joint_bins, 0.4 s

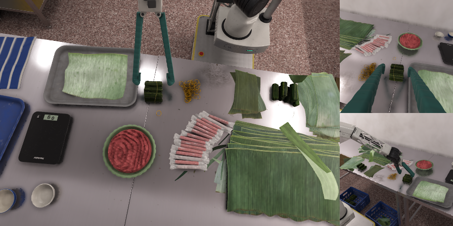R joints 49 12 115 44 42 91, 694 -447 96, 54 8 -84, 15 -99 0, 118. Torso joints 165. Camera 1057 -339 789, -31 -2 -95, -15 99 2

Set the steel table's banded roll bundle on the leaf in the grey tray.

122 137 131 140 116 120 131 128
